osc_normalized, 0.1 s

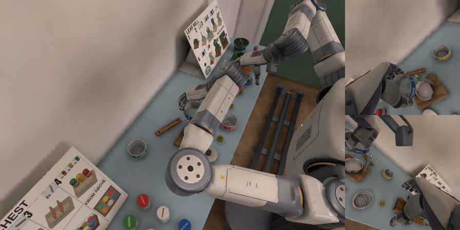R 380 -177 1093, -1 -12 -99, 100 -8 0, 92, tips 15 -7 125, 21 100 125, 4 101 125, -13 100 122, -28 100 104. L 499 36 1052, -1 13 -99, -100 -1 1, 72, tips 15 -4 125, 21 -90 126, 5 -92 126, -12 -89 122, -27 -89 109. Base. Camera 311 505 1657, 33 -52 -79, -87 -50 -3

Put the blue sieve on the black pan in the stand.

[0.000, 0.000, 0.000, 0.000, 0.000, 0.000, -0.91, 0.000, 0.000, 0.000, 0.000, 0.000, 0.000, 0.000, 0.000, 0.000, 0.000, 0.000, 0.000, 0.000, 0.000, 0.000, -0.001, -0.001, -0.111, -0.002, 0.005, 0.001, -0.20, 0.000, 0.000, 0.000, 0.000, 0.000, 0.000, 0.000, 0.000, 0.000, 0.000, 0.000, 0.000, 0.000, 0.000, 0.000, 0.000, 0.000, 0.000]
